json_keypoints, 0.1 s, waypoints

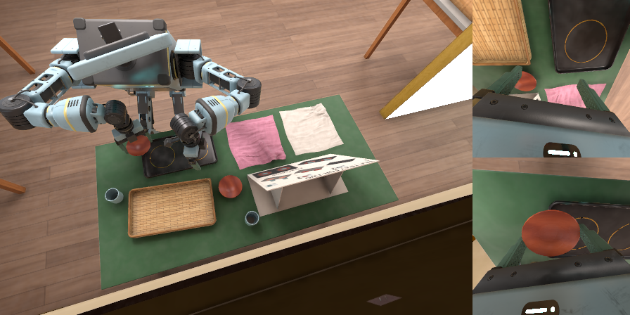R 425 11 74, 14 8 -99, -49 87 0, 101. L 509 292 142, 2 15 -99, -99 13 0, 110. Base. Camera 902 386 999, -40 6 -91, 4 100 4
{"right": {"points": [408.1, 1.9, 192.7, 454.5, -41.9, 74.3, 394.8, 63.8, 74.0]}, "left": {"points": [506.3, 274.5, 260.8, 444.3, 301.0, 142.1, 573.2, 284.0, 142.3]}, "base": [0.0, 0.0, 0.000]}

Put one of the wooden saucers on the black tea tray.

{"right": {"points": [408.0, 1.1, 193.3, 449.6, -34.2, 74.8, 399.5, 54.6, 74.7]}, "left": {"points": [506.4, 274.5, 260.2, 443.8, 300.3, 141.7, 572.6, 283.3, 141.2]}, "base": [6.1, 32.0, -0.025]}
